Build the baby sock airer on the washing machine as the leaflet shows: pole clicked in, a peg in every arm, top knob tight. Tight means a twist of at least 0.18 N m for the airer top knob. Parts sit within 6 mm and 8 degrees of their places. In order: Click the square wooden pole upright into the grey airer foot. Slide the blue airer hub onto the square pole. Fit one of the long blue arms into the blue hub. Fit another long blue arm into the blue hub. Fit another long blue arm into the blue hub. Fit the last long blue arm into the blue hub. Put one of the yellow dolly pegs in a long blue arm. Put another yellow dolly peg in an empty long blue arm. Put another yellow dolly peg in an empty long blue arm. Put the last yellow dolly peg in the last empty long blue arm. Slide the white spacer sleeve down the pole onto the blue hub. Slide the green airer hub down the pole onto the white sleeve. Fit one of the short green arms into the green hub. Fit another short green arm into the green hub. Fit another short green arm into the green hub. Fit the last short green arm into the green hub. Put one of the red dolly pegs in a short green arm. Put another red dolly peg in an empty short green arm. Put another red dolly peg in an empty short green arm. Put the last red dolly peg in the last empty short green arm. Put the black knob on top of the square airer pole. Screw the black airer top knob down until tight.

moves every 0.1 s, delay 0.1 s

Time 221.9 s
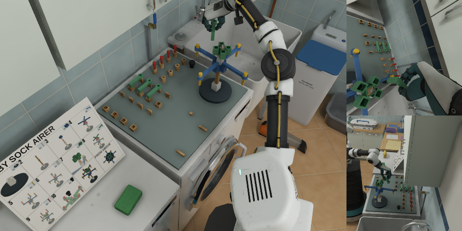C552 R542677505506594534401503510010t515533624i524557626m506558625r490543555l478541551e580650414

R518505496499491501500e481517510
R510505495500494501500e488513508
hold
hold
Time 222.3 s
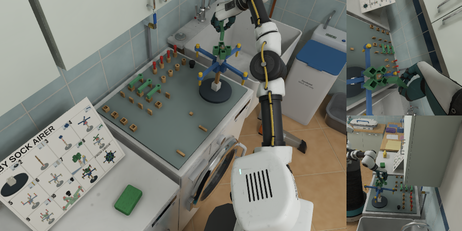C552 R550679506499594534400500498010t515533624i524557626m506558625r490543555l478541551e574654417

hold
hold
hold
R502494496501501500500e505498499
R503489496502502500500e508496497
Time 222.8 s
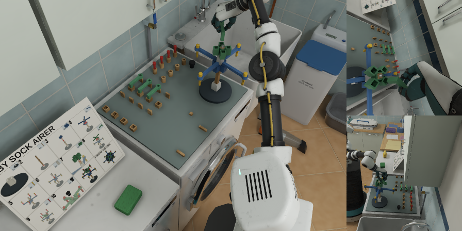C552 R550679505499594534400500497010t515533624i524557626m506558625r490543555l478541551e574655417

R502496495500501501500e511499497
R500507494498499500500
R499509495
Rm500496499
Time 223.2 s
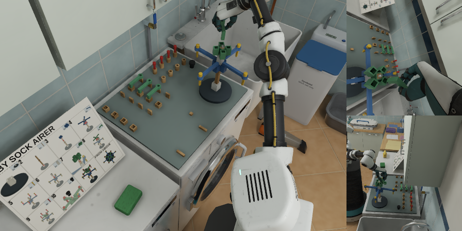C552 R551678505499594534400499498010t515533624i524557626m506558625r490543555l478541551e577653416

hold
hold
hold
hold
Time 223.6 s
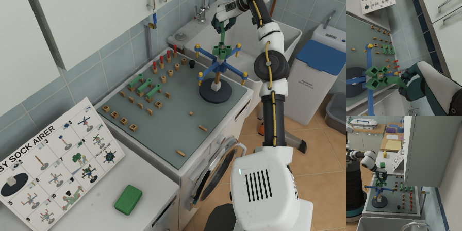C552 R550679505499594533400500497010t515533624i524557626m506558626r490543555l478541551e577654417

R502492496502502501500
R503487497504503502500
R503495495503501502500
R501507494500499502500
